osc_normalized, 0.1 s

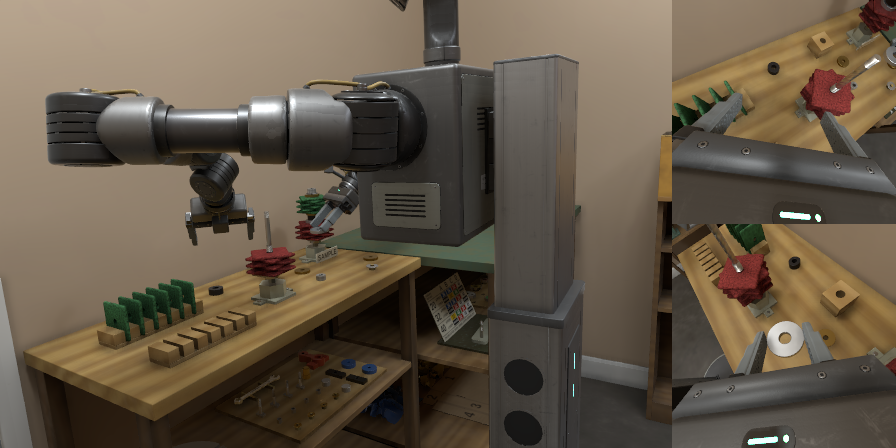R 501 -226 148, 36 67 -65, 88 -47 0, 50. L 530 106 187, 50 -50 -71, -70 -71 0, 110. Base. Camera -313 910 418, 55 -82 -19, -84 -55 -6

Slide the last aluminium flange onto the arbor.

[0.010, 0.144, 0.114, 0.002, 0.000, 0.071, 0.16, 0.000, 0.000, 0.000, 0.000, 0.000, 0.000, -1.00, 0.000, 0.000, 0.000]
